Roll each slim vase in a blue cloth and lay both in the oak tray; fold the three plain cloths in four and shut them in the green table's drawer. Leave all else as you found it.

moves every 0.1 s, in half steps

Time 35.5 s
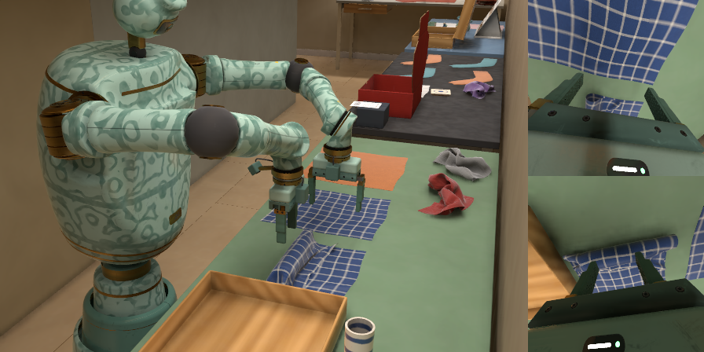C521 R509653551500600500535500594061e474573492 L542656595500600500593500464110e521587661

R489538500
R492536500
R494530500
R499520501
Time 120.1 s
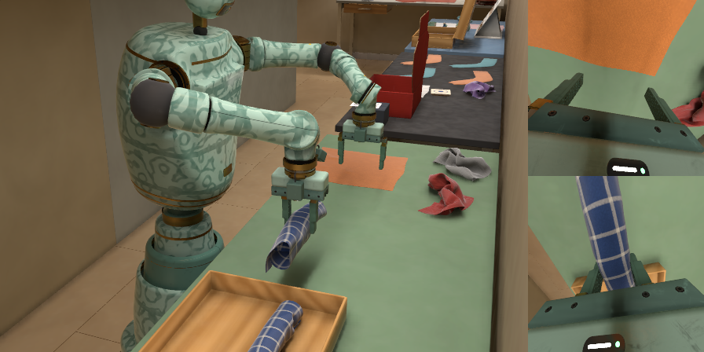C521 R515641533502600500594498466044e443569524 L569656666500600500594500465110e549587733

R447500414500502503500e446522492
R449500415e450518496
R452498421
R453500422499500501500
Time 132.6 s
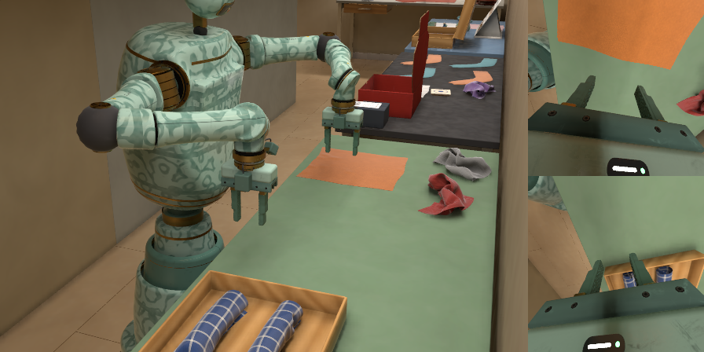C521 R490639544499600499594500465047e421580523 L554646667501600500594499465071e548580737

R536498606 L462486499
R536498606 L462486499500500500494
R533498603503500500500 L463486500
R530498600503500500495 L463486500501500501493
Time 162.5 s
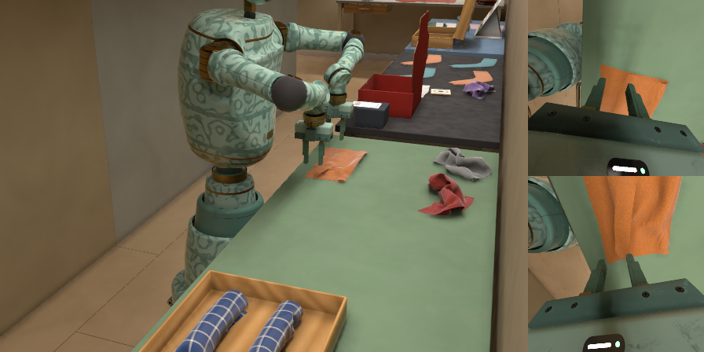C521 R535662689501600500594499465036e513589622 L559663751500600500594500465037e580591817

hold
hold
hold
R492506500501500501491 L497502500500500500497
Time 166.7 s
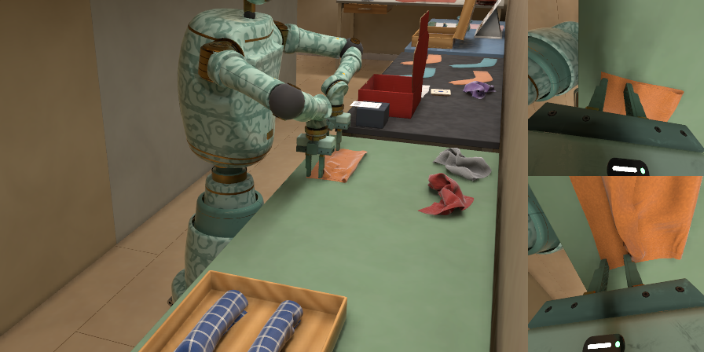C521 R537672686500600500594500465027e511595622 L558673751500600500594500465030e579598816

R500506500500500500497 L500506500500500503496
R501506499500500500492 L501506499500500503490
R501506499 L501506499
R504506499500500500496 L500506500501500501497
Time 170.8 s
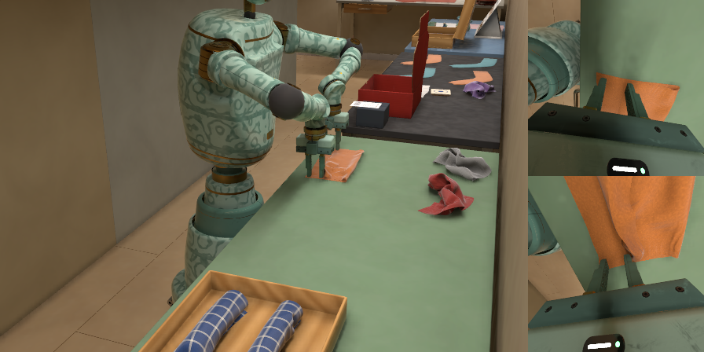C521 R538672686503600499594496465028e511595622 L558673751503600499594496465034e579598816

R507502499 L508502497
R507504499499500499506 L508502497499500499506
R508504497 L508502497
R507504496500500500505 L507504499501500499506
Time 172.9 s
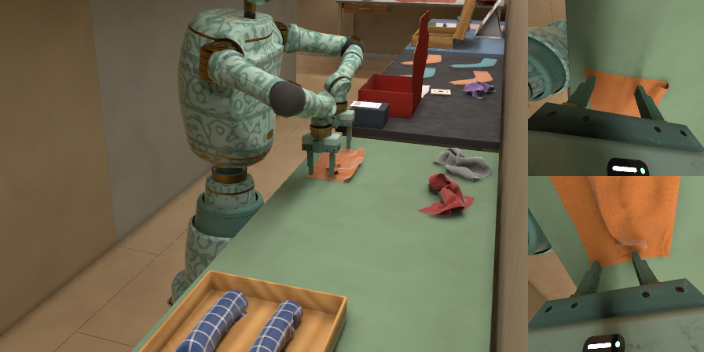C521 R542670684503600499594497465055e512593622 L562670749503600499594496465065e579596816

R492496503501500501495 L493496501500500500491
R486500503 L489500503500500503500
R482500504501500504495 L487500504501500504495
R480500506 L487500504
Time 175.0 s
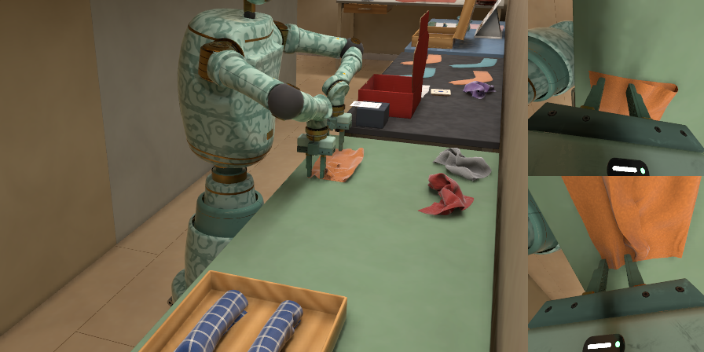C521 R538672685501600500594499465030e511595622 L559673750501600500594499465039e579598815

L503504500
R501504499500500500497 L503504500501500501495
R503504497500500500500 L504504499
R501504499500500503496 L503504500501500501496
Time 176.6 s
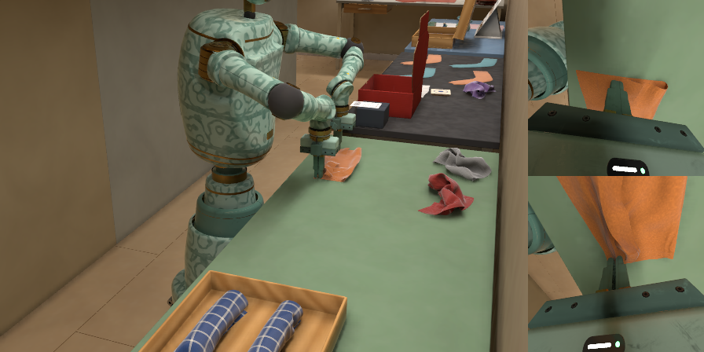C521 R540672684501600501594500465002e511595622 L562673748500600500594500465000e579597815

hold
R501504499499500501500
hold
hold
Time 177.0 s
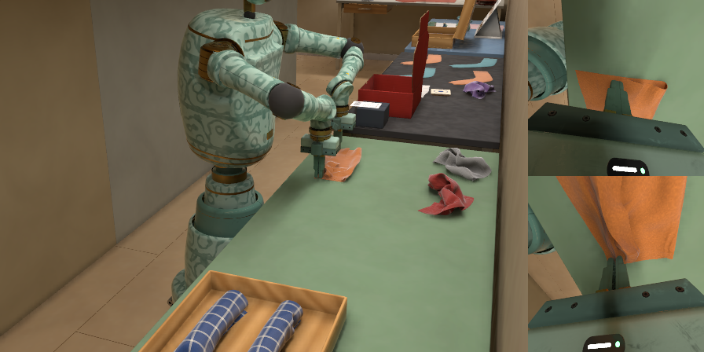C521 R540672684500600500594500465002e511594622 L562673748500600500594500465000e579597815

L499494501500500500510
L496484501500500500516
L492482503
L486488506500500500518
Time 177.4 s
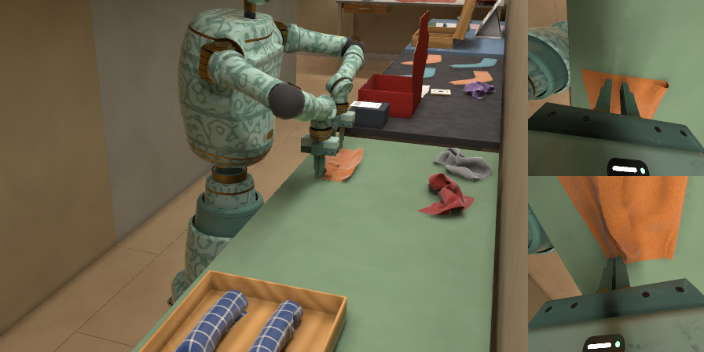C521 R540672684500600500594500465002e511594622 L561670749500600500594499465016e580596815

L477496509
L470500510500500500518
L470500510
L475500509
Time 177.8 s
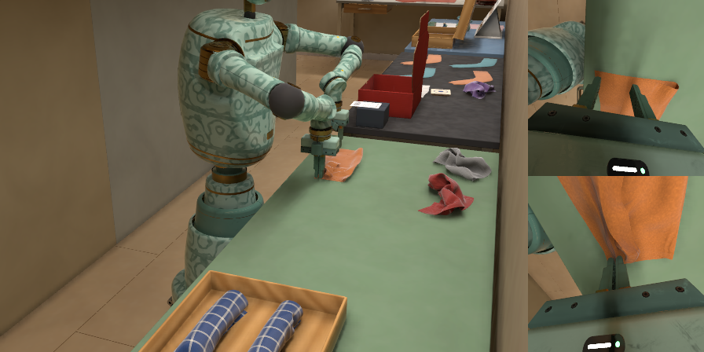C521 R540672684500600500594500465002e511594622 L556670751501600500594499465052e579596816

L484500507
L494500503
hold
hold
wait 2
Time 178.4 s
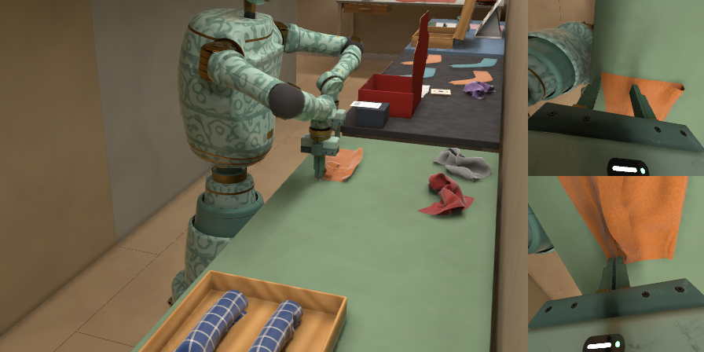C521 R540672684500600500594500465002e511594622 L554670751500600500594499465052e579596816

L501500499
hold
hold
hold
L501508499500500500497
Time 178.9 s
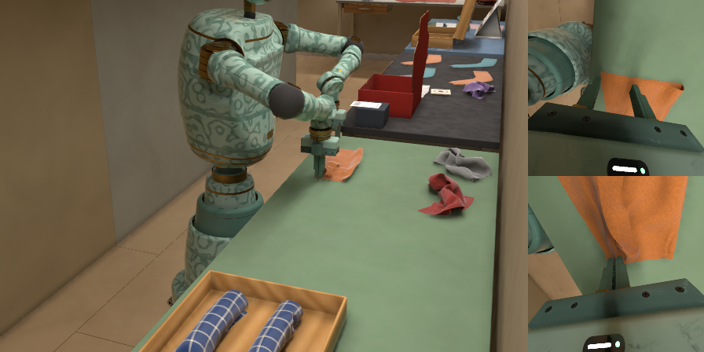C521 R540672684500600500594500465002e511594622 L554670751500600500594499465052e579596816

L503514500501500501495
L503516500
L503514500
hold
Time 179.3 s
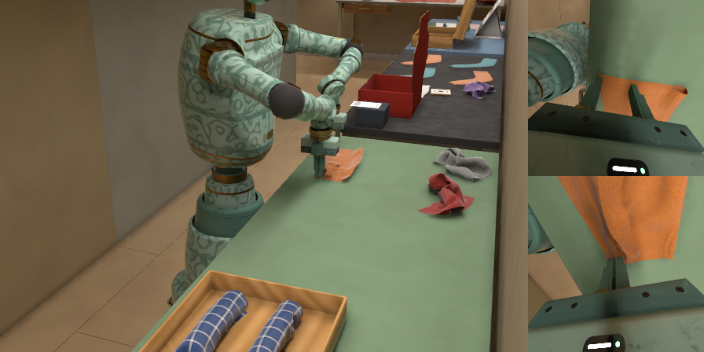C521 R540672684500600500594500465002e511594622 L555673751500600500594500465047e579598815

hold
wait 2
L504504499500500500492
L508504497500500500490
L508504497500500500493
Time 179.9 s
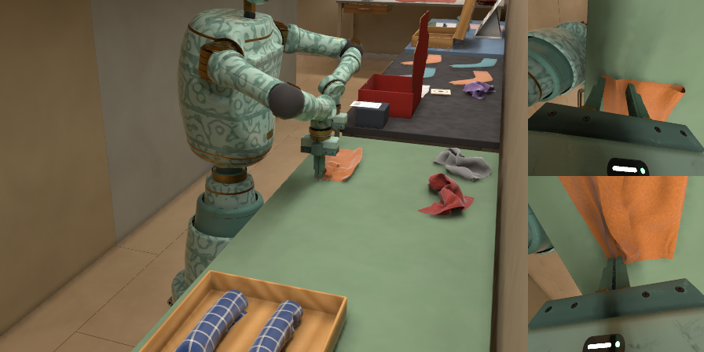C521 R540672684500600500594500465002e511594622 L556673751500600500594500465037e579598816

L507504499500500500490
L507504499
L507504499500500500492
hold
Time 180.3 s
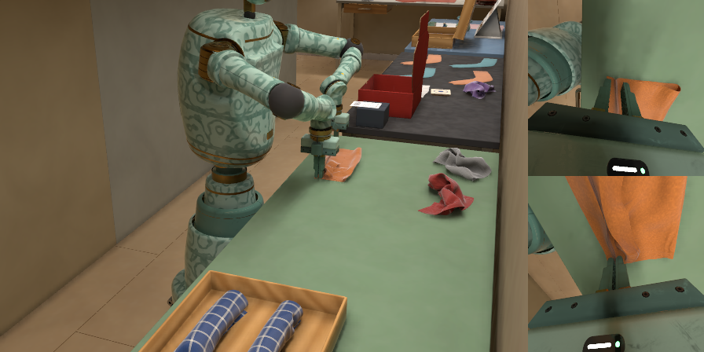C521 R540672684500600500594500465002e511594622 L557673750500600500594500465019e579598816

L504504499500500500494
L507504499
L507504499500500500495
L507504499
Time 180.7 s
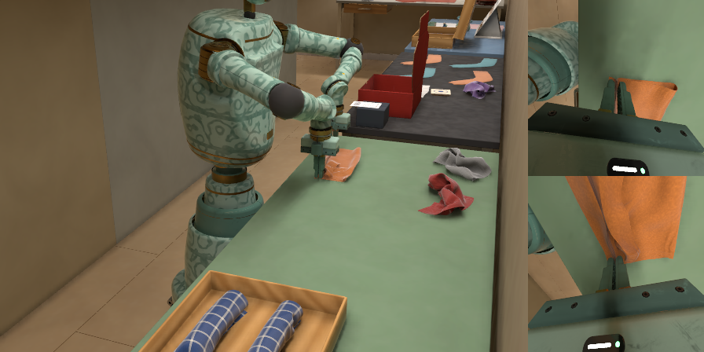C521 R540672684500600500594500465002e511594622 L558673750500600500594500465007e579598816

L504504499
hold
L503504500
L503504500500498500495
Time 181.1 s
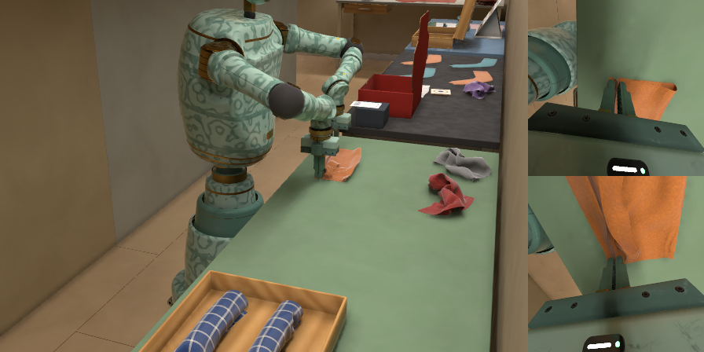C521 R540672684500600500594500465002e511594622 L558673750500600500594500465007e579598815

hold
L500504500500500500500
hold
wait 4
R500488500 L506488500
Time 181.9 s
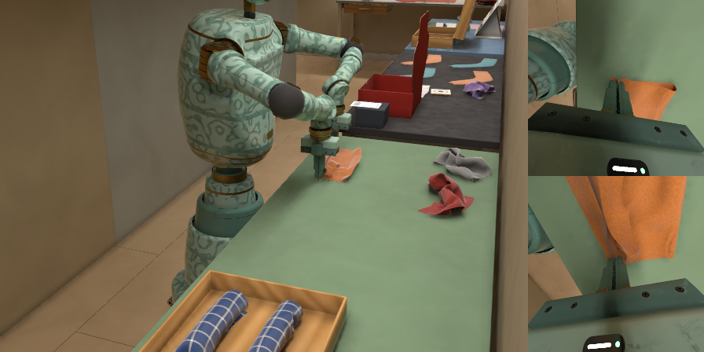C521 R540672684500600500594500465002e511594622 L559673750500600500594500465002e579598815

R501472499 L510472499
R501454499 L511456497
R499446499 L511446497
R500440500 L511440497
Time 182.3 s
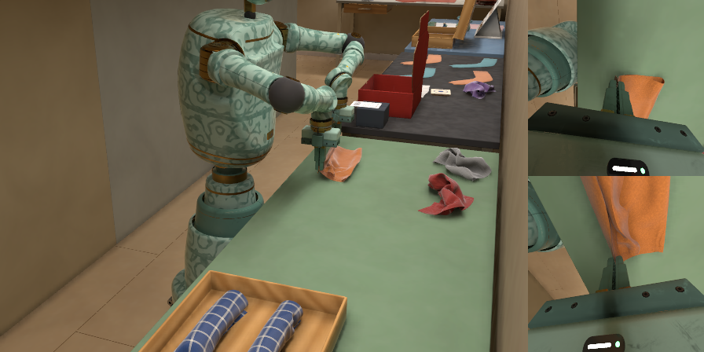C521 R540664684500600500594500465002e511589621 L561665749500600499594500465002e580592816

R500440500 L513440499
R501438501 L514438497
R501436499 L514436497
R503434497 L514434497503500500500
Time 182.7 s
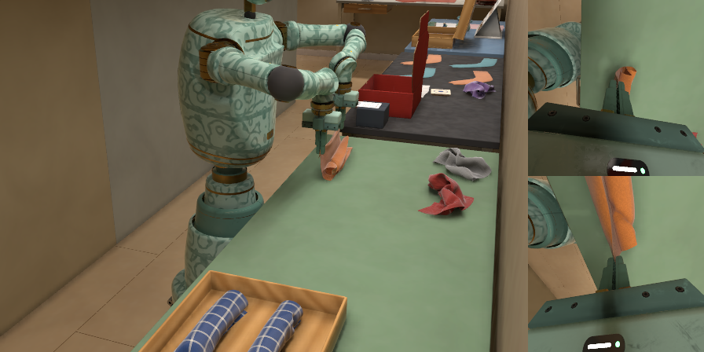C521 R541650684500600500594500465002e510581620 L564651748500600499594500465002e580582817

R506432497 L514432497
R507430496 L514430497
R507430496 L513432499
R504432499 L510432499
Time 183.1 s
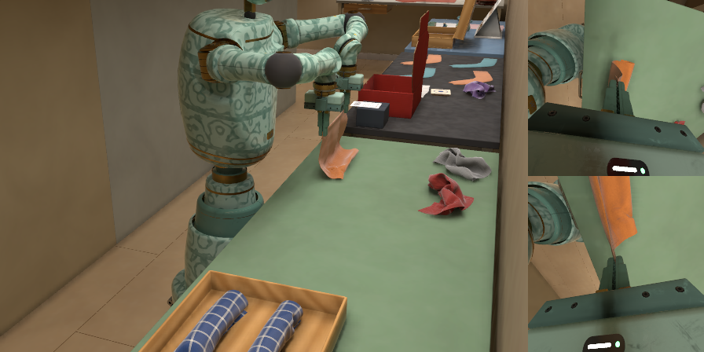C521 R542635683500600500594500465002e509573619 L567636748500600500594500465002e580572818

R501436499 L506434500
R501436499 L501436501
R500434500 L500436503
R497436500 L500436503501500499500
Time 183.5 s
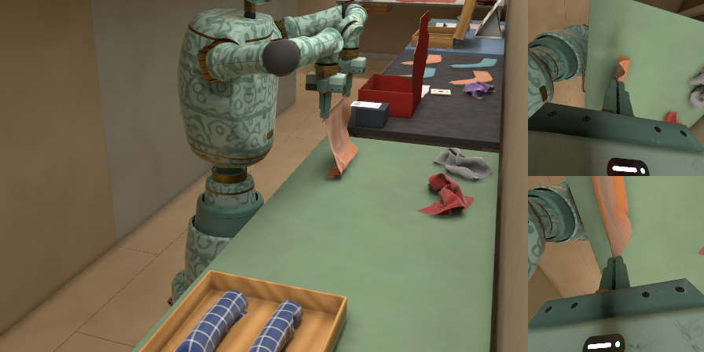C521 R542621683500600501594500466002e507565620 L568622748500600500594500465002e577563819

R497438500 L497438503
R496440499 L497440503
R497446500 L497446503
R497454500 L497456503
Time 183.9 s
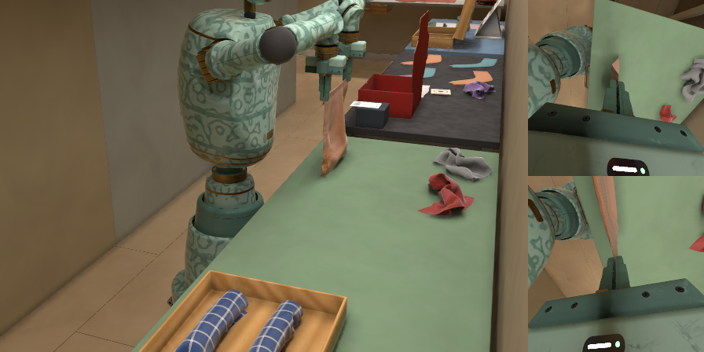C521 R541608683500600501594500466002e505558621 L567609748500600499594500465002e575554819

R497466500 L499468501
R499482499 L500480503
R499494499
hold
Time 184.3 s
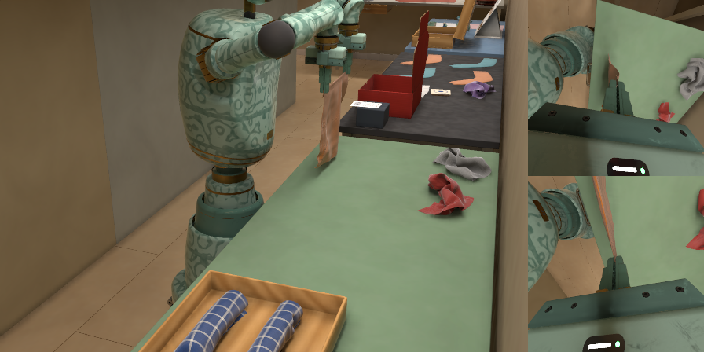C521 R541603684500600501594500466002e504555621 L567604748500600499594500465002e573552820

hold
hold
hold
hold
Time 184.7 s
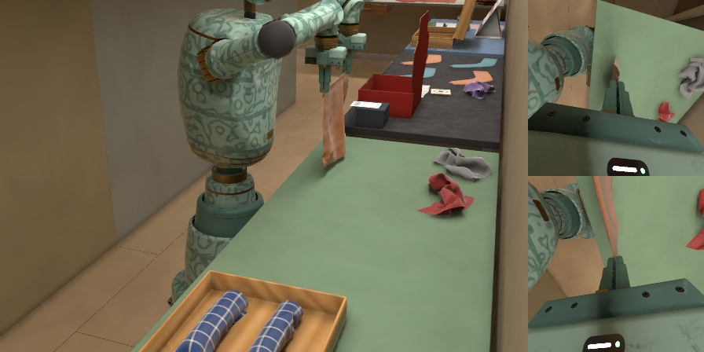C521 R541603684500600501594500466002e504555621 L567604748500600499594500465002e573552820

hold
hold
hold
hold
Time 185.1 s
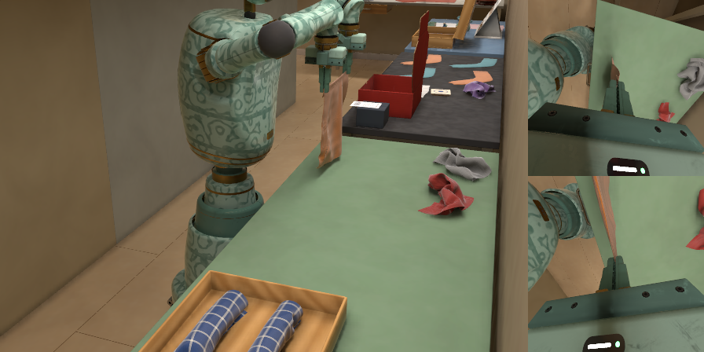C521 R541603684500600501594500466002e504555621 L567604748500600499594500465002e573552820

hold
hold
hold
hold
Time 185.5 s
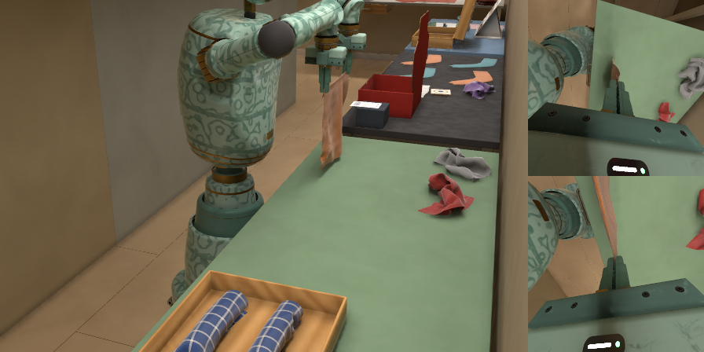C521 R541603684500600501594500466002e504555621 L567604748500600499594500465002e573552820

hold
hold
hold
hold
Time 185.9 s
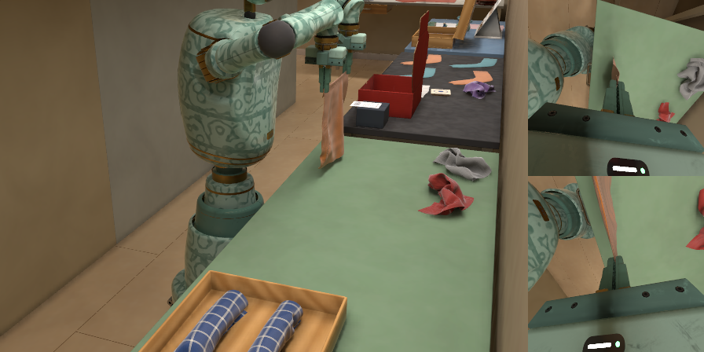C521 R541603684500600501594500466002e504555621 L567604748500600499594500465002e573552820

hold
hold
hold
hold
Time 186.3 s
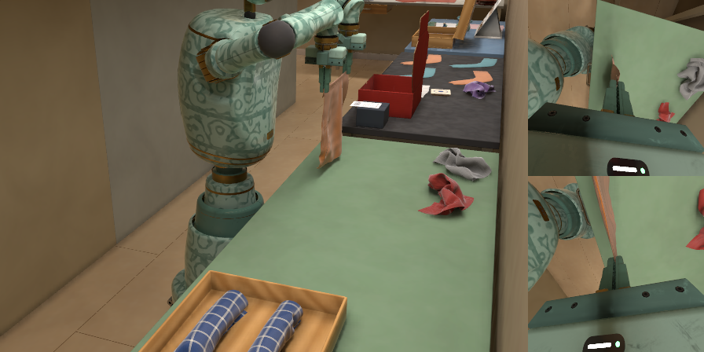C521 R541603684500600501594500466002e504555621 L567604748500600499594500465002e573552820

hold
hold
hold
hold
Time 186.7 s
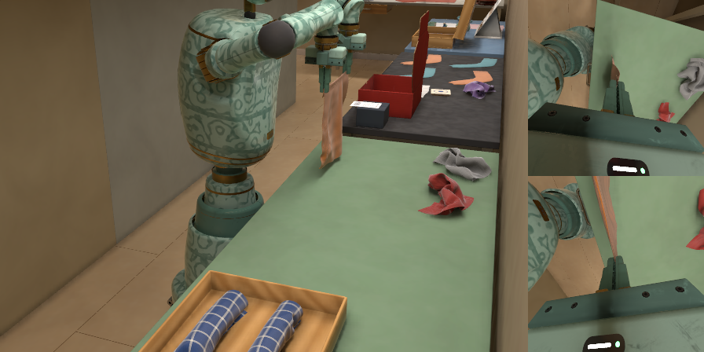C521 R541603684500600501594500466002e504555621 L567604748500600499594500465002e573552820

hold
hold
hold
R508510494499502499500 L508510497
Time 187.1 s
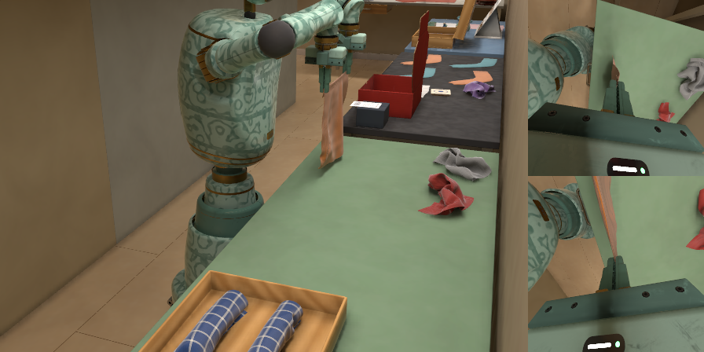C521 R541604684500600501594500466002e504555621 L567604748500600499594500465002e573552820

R517518491 L517518494
R525524489 L525524491
R527526487499500501500 L530526490
R528528486 L530528490
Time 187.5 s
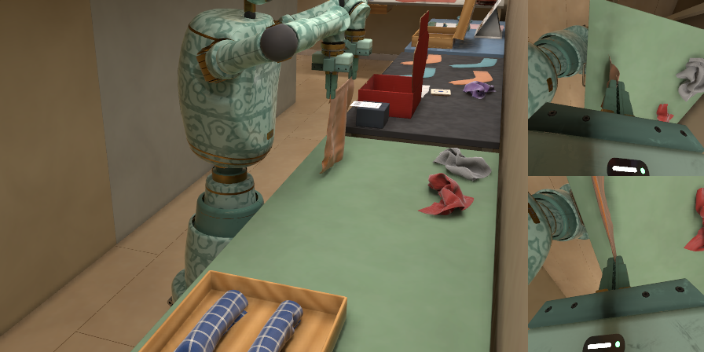C521 R547608681500600500594500465002e506557621 L573609746500600500594500465002e575555818

R528526486 L530526490
R530524487 L531524491
R530524487 L531524491
R530524487 L530524490
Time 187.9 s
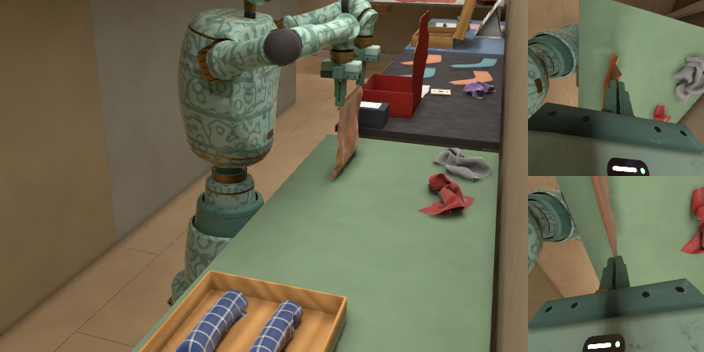C521 R553613679500600501594501465002e508560622 L579614744499600500594500465002e577559816

R528524486 L530524490
R530526484 L533526490
R531530486 L533530490
R534536486 L534534489
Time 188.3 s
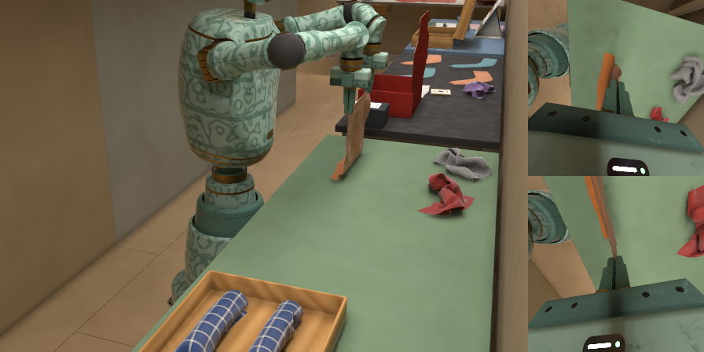C521 R560618677500600501594501465002e510563623 L586619741499600500594500465002e579563813

R532538484 L534536489
R532540484 L534540489
R532542484 L534542489
R531542486 L534542489
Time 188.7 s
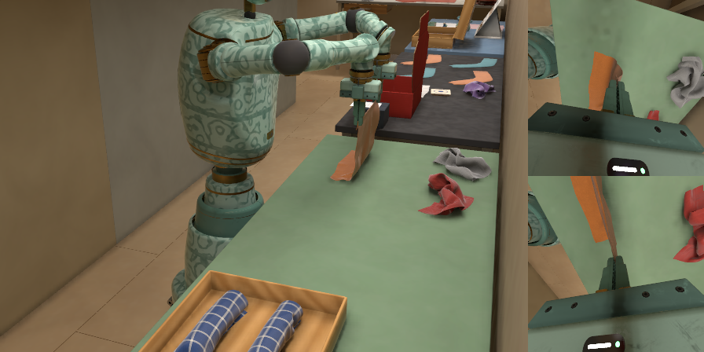C521 R567627674500600501594501465002e514567624 L593627739499600500594501465002e581569810

R531540486 L534540489
R531540486 L533538490
R531538486 L531538489
R528538486 L531538489
